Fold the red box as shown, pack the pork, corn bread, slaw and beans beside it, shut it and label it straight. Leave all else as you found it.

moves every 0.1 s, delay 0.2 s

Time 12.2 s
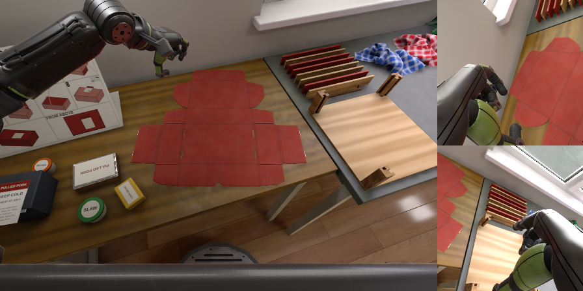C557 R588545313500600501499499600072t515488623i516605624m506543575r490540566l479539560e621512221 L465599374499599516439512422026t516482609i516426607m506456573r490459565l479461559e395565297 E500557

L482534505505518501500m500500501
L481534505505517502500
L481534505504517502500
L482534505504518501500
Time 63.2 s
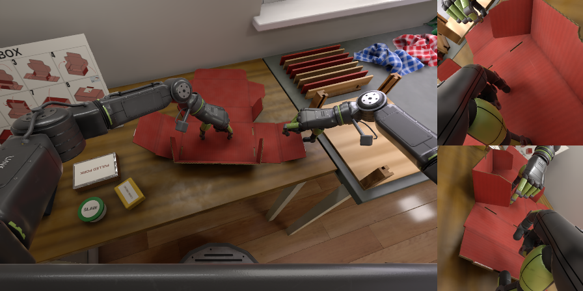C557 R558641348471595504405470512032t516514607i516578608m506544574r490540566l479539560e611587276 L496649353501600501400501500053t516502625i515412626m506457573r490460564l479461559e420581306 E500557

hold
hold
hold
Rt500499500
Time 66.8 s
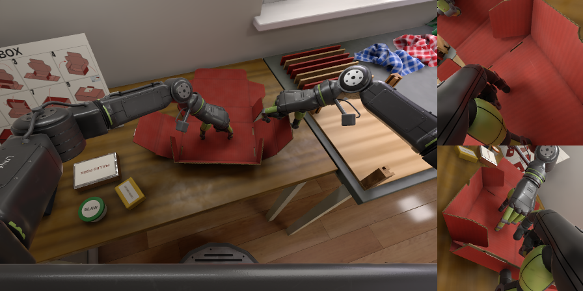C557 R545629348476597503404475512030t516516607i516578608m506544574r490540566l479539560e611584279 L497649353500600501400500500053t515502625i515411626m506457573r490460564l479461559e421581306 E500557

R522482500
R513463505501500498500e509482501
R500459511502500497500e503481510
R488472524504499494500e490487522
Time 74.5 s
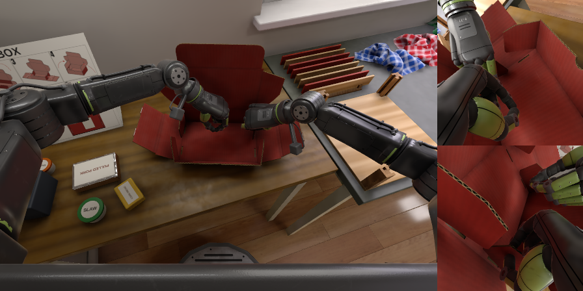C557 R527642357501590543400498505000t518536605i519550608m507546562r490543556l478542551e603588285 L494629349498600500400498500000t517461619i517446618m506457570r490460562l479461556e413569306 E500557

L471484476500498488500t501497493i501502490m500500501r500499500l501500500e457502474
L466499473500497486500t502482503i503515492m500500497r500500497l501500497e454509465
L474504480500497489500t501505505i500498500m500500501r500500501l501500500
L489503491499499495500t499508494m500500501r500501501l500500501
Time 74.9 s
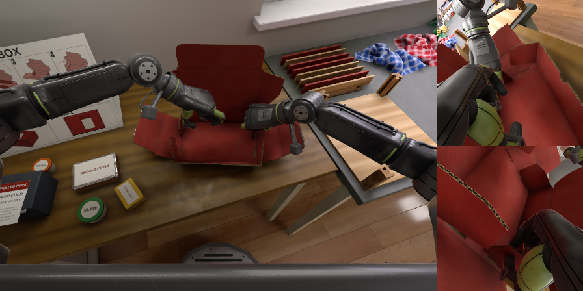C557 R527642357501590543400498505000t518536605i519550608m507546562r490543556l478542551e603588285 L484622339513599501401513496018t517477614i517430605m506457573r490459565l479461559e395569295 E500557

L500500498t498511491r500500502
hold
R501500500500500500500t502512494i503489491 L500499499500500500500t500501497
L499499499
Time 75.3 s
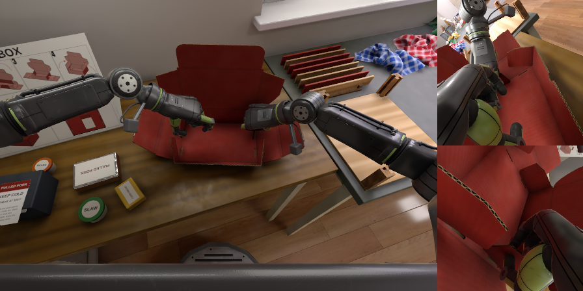C557 R527642357501590543400498505000t518536605i519550608m507546562r490543556l478542551e603588285 L482623337518598501402518495029t516484608i516423607m506457574r490460566l479461559e392570292 E500557

Lt500500499
hold
hold
L488502491500498495500
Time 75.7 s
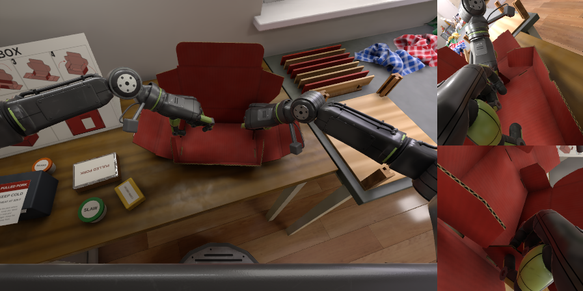C557 R527642357501590543400498505000t518536605i519550608m507546562r490543556l478542551e603588285 L481623337518598501402518495029t516484607i516423607m506457574r490460566l479461559e392570291 E500557

L478505484501497490500
L482504487
L493501494500500497500
hold
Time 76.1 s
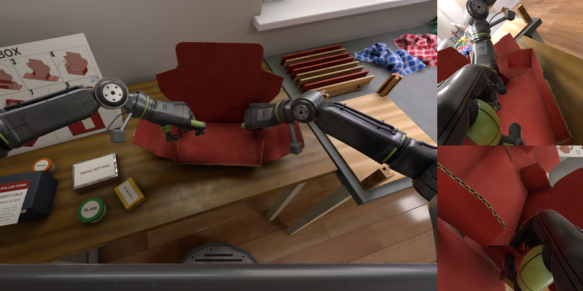C557 R527642358501590543400499505000t518536605i519550608m507546562r490543556l478542551e603588285 L476624333527596503404527493029t516484607i516422607m506457574r490460566l479461559e385573283 E500557

hold
L501499500
hold
L499501499
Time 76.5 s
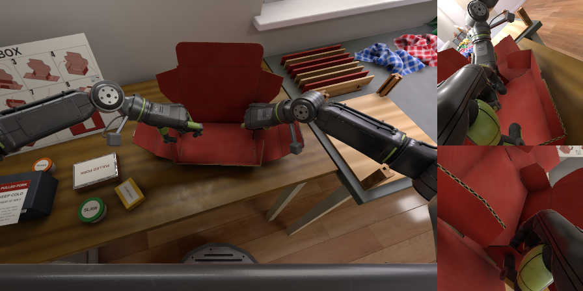C557 R527642358501590543400498505000t518536605i519550608m507546562r490543556l478542551e603588285 L475624333527596502404528493029t516484607i516422607m506457574r490460566l479461559e385573283 E500557

L497508497
L496514496500499500500
L498514499
R501502499502500500500 L500510504
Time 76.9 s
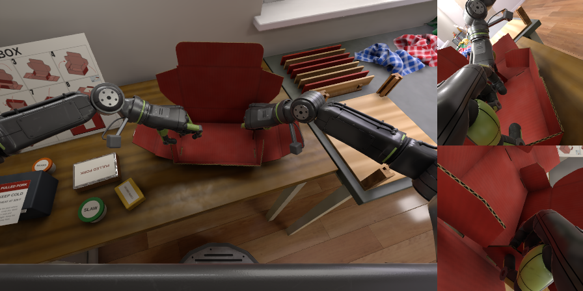C557 R527642358501590543400498505000t518536605i519550608m507546562r490543556l478542551e603588285 L474628332527596502404527492029t516484607i516422607m506457574r490460566l479461559e385575282 E500557

R501502498509500500500 L502505509
R501502498516501499500 L503504512
R500502498519501499500 L504505513
R500501498519500500500 L503506513
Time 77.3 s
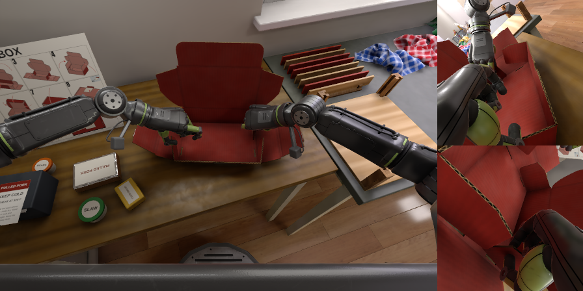C557 R527642358502584554400498506000t518536605i519550608m507545563r490543556l478542551e605589282 L475630336527596502404527492029t515484607i516422607m506457574r490460566l479461559e387577284 E500557

R500501498519499500500 L503506513e510503509
R499501498519499499500 L503507512
R499501498520500499500 L502508511t501501500
R499501498520500499500 L501507509
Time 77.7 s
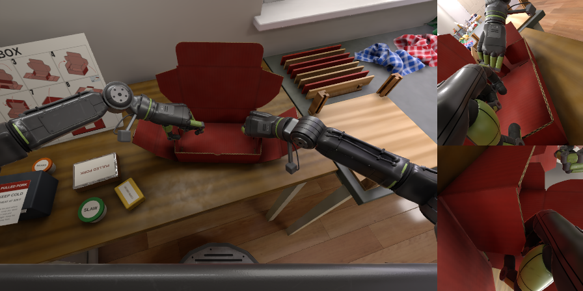C557 R527641358502566575400497505000t518536606i519550608m507545563r490543556l478542551e606596273 L476633342527596502404527492029t515484607i516422607m506457574r490460566l479461559e391578287 E500557

R499501498519500499500 L500505505
R499500498517500500500
R500500499510500500500
L499502500
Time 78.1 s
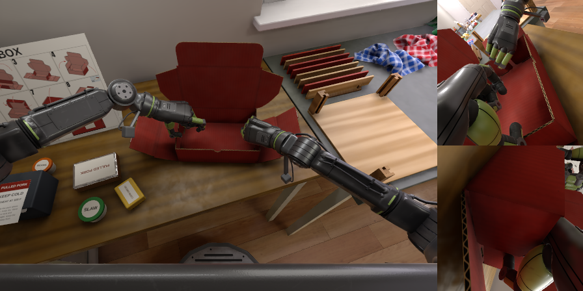C557 R527640359502543590400497504000t519536606i519550607m507545562r490543556l478542551e602607263 L476634345527596502404527492029t517484607i516422607m506457574r490460566l479461559e393579289 E500557

R500502499 L499495500
L500484500t498502500
L501467499t499501500
R501502499502500500500 L500462498t499500500
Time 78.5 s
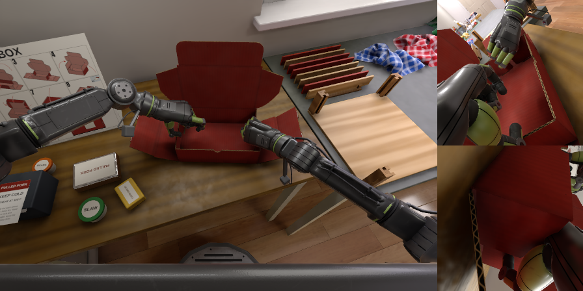C557 R527640359502542591400497504000t519536606i519550607m507546562r490543556l478542551e602607261 L476632345527596502404527492030t516484607i516422607m506457574r490460566l479461559e393578289 E500557

L500477499t500499500
L500493499
R500502499
hold
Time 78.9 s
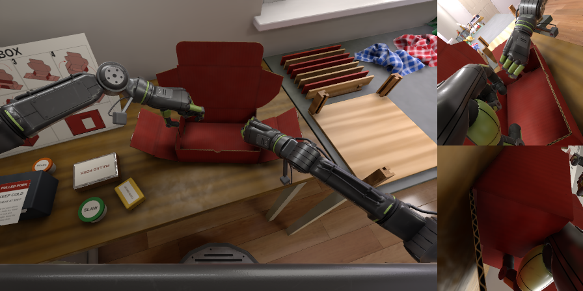C557 R527640359502542591400497504000t519536606i519550607m507546562r490543556l478542551e602608261 L476622345527596502404527492029t516484607i516422607m506457574r490460566l479461559e391574289 E500557

hold
hold
L500499500
Le500496502
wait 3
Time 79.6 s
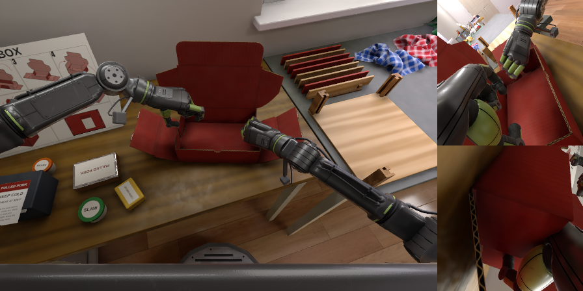C557 R527640359502542591400497504000t519536606i519550607m507546562r490543556l478542551e602608261 L476622345527596502404527492029t516484607i516422607m506457574r490460566l479461559e391573290 E500557

hold
Lt501501502i500498504m500500502
Lt502506510i500491513m499498516
Lt503516516i503481517m498484537
Lt499523514i504476512m499453547
Lt498521507i506483505m501441534
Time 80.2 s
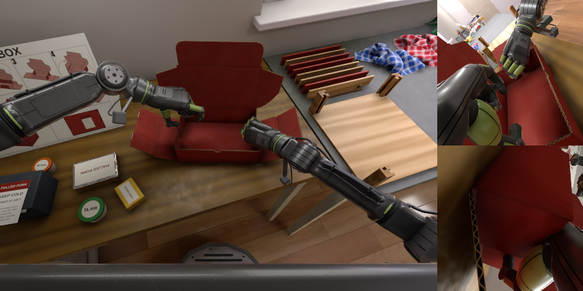C557 R527640359502542591400497504000t519536606i519550607m507546562r490543556l478542551e602608261 L476622345527596502404528492036t517487613i516416616m506457584r490460566l479461559e391573290 E500557

Lt499512501i506493500m502457514
Lt499506499i504498500m502476501
hold
L499499499t499497501i500502501m500502500
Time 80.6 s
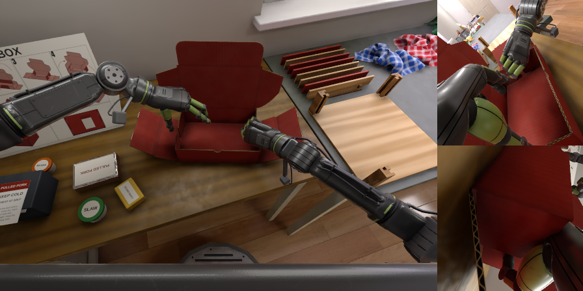C557 R527640359502542591400497504000t519536606i519550607m507546562r490543556l478542551e602608261 L476622345527596502404528492096t516510624i523396625m506400626r490460566l479461559e391573290 E500557

L488499499500499500500t499485501i500514501m500511500
L473499499500497500500
L463499499500496500500t500488500i500511500m500511500
L461500499500496499500t500491499i500509499m500512499
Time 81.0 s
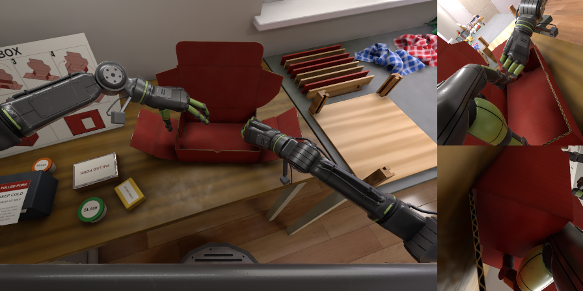C557 R527640359502542591400496504000t519536606i519550607m507546562r490543556l478542551e602608261 L472622345527596503404528491084t515503625i523404626m506403626r490460566l479461559e388573286 E500557

L462500500500495499500t500495500i500503500m500510500
L463500499500495499500t500495500i500504500m500505500
L463499499500496500500t500493500i500503500m500502500e486493482
Rt499512493 L463499499500496500500t500499500i500501500m500501500e488493484
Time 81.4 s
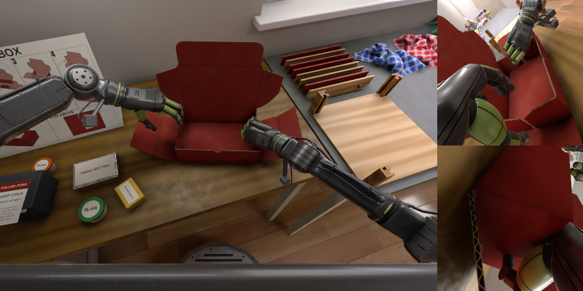C557 R527640359502542591400497504000t519536606i519550607m507546562r490543556l478542551e602607261 L456622345528596505405529484063t515492624i524413625m506415625r490460566l479461559e381572278 E500557

L462499500500496500500t500493500i500503500m500505500r500500499e489494484
L462500499500496499500t500501500i500501500m500501500r501500500e490495484
L463499499500495499500r501500500
L463499499500495500500r500500501
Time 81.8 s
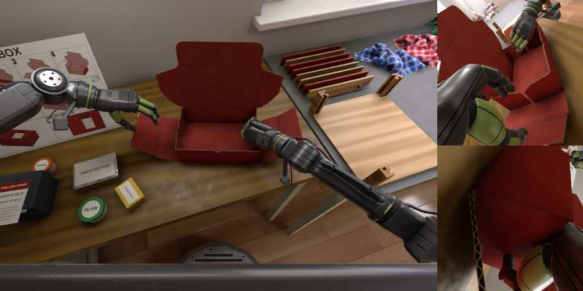C557 R527640359502542591400497504000t519536606i519550607m507546562r490543556l478542551e602607261 L439622345529596507407529479054t515487624i523416626m506419625r490460566l479461559e376569271 E500557

L463500499500496500500r499500500
L464501500500496500500t500501500
L471511500500497500500
L481523499500498500500
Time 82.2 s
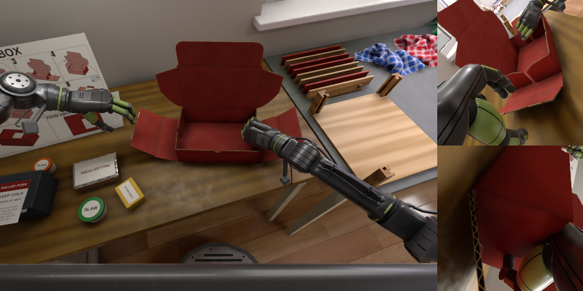C557 R527640359502542591400497504000t519536606i519550607m507546562r490543556l478542551e602607261 L422622345529595509409530472057t515489624i523417625m506417625r490460566l479461559e373568265 E500557

L492532499
L499535500e507513506
L506525500501502500500e507510508
L514510500501505500500
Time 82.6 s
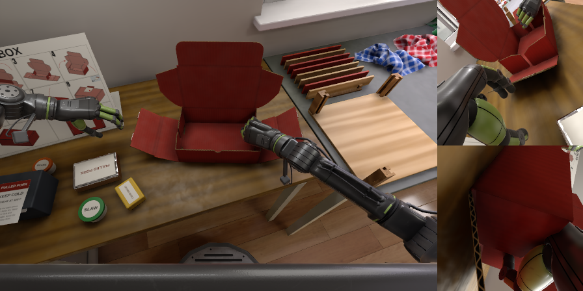C557 R527640359502542591400497504000t519536606i519550607m507546562r490543556l478542551e602607262 L415633345529595509410531470057t515489624i523417625m506417625r490460566l479461560e375573267 E500557

L517500500500505500500
L515496501500505501500
L514494500500504501500
L516491500500503500500
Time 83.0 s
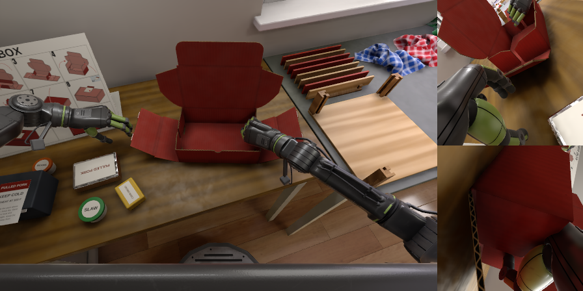C557 R527640359502542591400497504000t519536606i519550607m507546562r490543556l478542551e602608261 L420638345530595508408531475057t515489624i523417625m506417625r490460566l479461560e377575270 E500557

L519484500500504499500
L522477501501506497500
L527475501501507494500
L533477500501507492500
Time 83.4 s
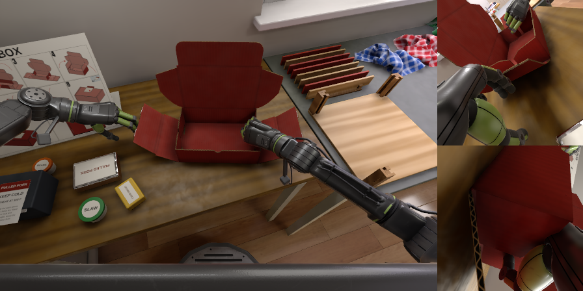C557 R527640359502542591400497504000t518536606i519550607m507546562r490543556l478542551e602608261 L427633345531595506407532482057t515489624i523417625m506417625r490460566l479461560e378574272 E500557

L538483500501507491500e509504512
L542489501501506491500e512507515
L543497501501507490500e517513517
L541505500501507489500m500499500
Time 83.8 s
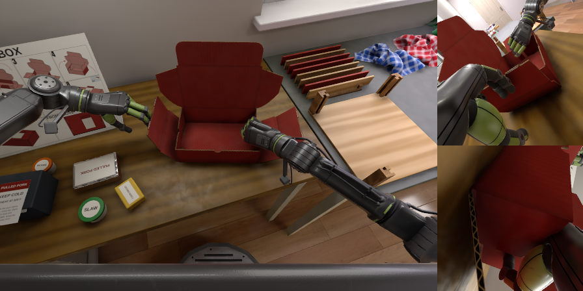C557 R527640359502542591400497504000t518536606i519550607m507546562r490543556l478542551e602608261 L442625346543590504410543492057t515489624i523417625m506418625r490460566l479461560e382576277 E500557

L535511500500504491500
L530513499500502494500
L528511498500500500500
L527509498500500508500
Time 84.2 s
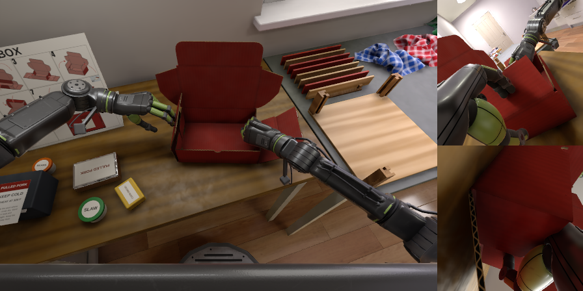C557 R527640359502542591400496504000t518536606i519550607m507545562r490543556l478542551e602608261 L459627346555583500417555499057t515489624i523417625m506417625r490460566l479461560e390584282 E500557

L525508498500500515500e505489513
L523509498500500518500e506484516
L514506499501500514500
L505502500
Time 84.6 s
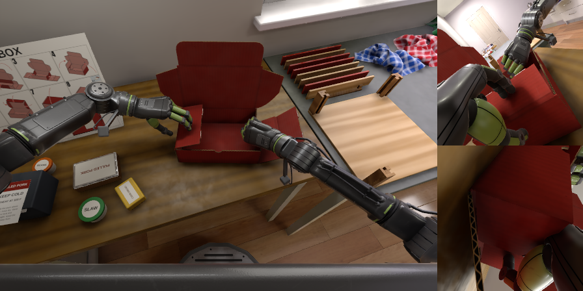C557 R527640359502542591400497504000t518536606i519550607m507546562r490543556l478542551e602607261 L470632346544590500410544499057t515489624i523417625m506418625r490460566l479461560e393581287 E500557

hold
L500500499m500500501
hold
hold
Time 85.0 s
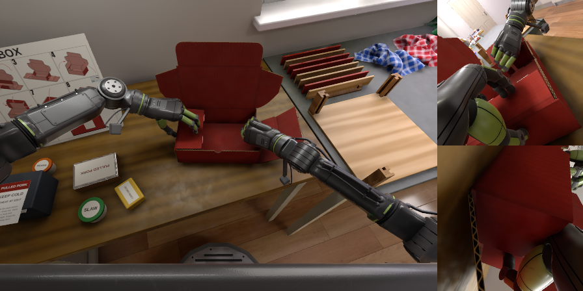C557 R527640359502542591400496504000t518536606i519550607m507546562r490543556l478542551e602608261 L471633346536593501407536499057t515489624i524417625m506417625r490460566l479461560e393580288 E500557

hold
L500501501500499505500t500495500i500505500m500505500
L500503502500499510500
L500504501500500513500t500495500i500505500
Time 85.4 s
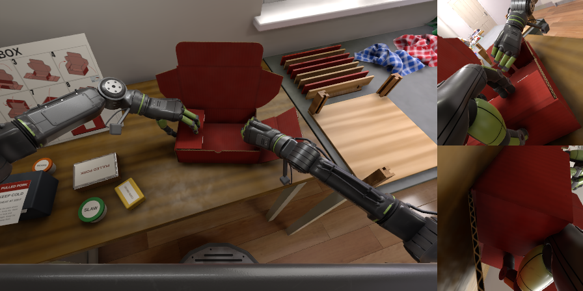C557 R527640359502542591400496504000t518536606i519550607m507546562r490543556l478542551e602608261 L471633346535594501406535499057t515489624i524417625m507417626r490460566l479461560e393579289 E500557

L500505500500502514500t500501500i500505500m500506500
L500506499500503514500i500505500
L500506498500504514500i500505500m500501500
L500506497500504514500i500502500
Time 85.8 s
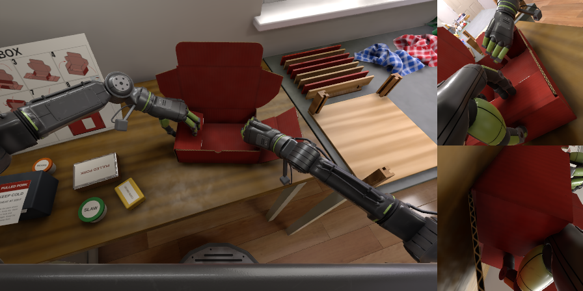C557 R527640359502542591400496504000t518536606i519550607m507546562r490543556l478542551e602608261 L471636347517599500401517500049t515486624i524423626m507421626r490460566l479461560e395574293 E500557

L499506498501504514500t500492499i500503499m500504499r500500499l500500499
L498507497501504514500r500500498e512489513
L498507498501503514500t500492499i500504499l500500498e512488512
L498506499501502511500t500495500i500505500m500504500r500500498
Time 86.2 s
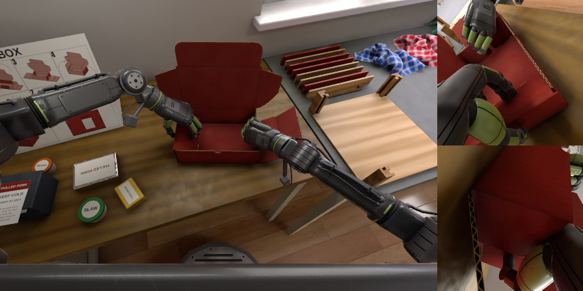C557 R527640359502541591400496504000t518536606i519550607m507545562r490543556l478542551e602608261 L470638346496600500400496506045t515484624i523425625m507424625r490460566l478461559e400570298 E500557

L498505500501501508500m500504500
L497503499t500497500i500504500m500504500
L498501499t500496500i500505500m500504500
Lm500503499
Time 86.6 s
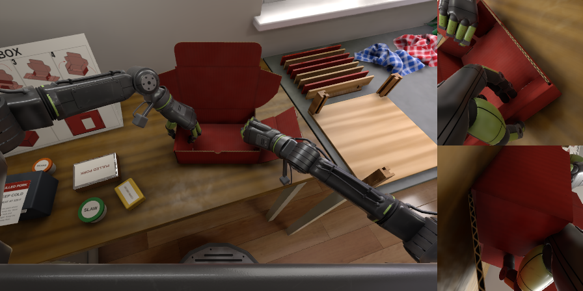C557 R527640359502541591400496504000t518536606i519550607m507545562r490543556l478542551e602608261 L468641346481598502402481509034t515477624i523429625m507429625r490460563l478461557e403567301 E500557

L498500500t500496499i500505499m500504499
L497499500500500497500t500497499i500506499m500504499
L497498499499500493500t500497500
L496498500499499490500
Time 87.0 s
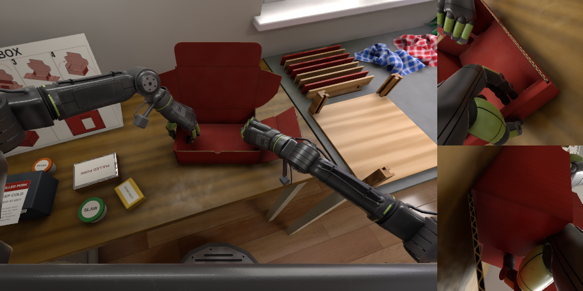C557 R527640359502541591400496504000t518536606i519550607m507545562r490543556l478542551e602608261 L468641346482598502402482509027t516473623i524431625m507432624r490460563l478461557e402568300 E500557

L496497500499498488500t500498500
L496497501500497488500t500498500i499506500m500503500
L495498501500497488500t500498500
L495498500499498488500t500497500i499506499m499504500
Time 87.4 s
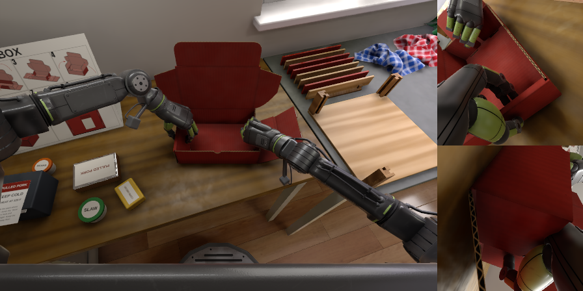C557 R527640358502541591400496504000t518536606i519550607m507545562r490543556l478542551e602608261 L467641346496600500400496507024t516471623i524432625m507433624r490460563l478461557e398572296 E500557

L495498500499498488500t500495499i499508498m499505499r500499499l501499499
L496498501500498488500t500494499i499509498m500506499
L495498501500499488500t501493498m500507498
L495498500500500489500t501492498i499508498r500500499
